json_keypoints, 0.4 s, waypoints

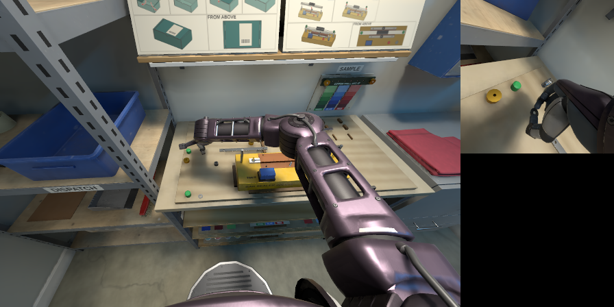R 582 85 63, 0 0 -100, 96 27 0, 6, tips 15 23 91, 16 47 92, 5 37 55, -8 35 49, -18 34 44. Base. Camera 130 -5 544, 66 -5 -75, -7 -100 0
{"arm": {"points": [581.3, 84.7, 183.0, 569.1, 80.9, 63.0, 594.4, 88.1, 63.1], "thumb": [14.5, 23.3, 91.1], "index": [16.1, 46.9, 92.2], "middle": [5.1, 37.3, 54.7], "ring": [-8.1, 34.8, 49.1], "little": [-17.9, 33.9, 44.5]}, "base": [0.0, 0.0, 0.000]}

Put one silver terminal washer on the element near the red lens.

{"arm": {"points": [551.8, -77.5, 212.4, 542.6, -81.7, 92.5, 561.1, -74.1, 92.4], "thumb": [14.8, 26.2, 88.8], "index": [16.8, 41.7, 89.4], "middle": [5.1, 37.4, 54.7], "ring": [-8.2, 34.9, 48.8], "little": [-17.6, 33.9, 44.5]}, "base": [0.0, -0.1, 0.000]}
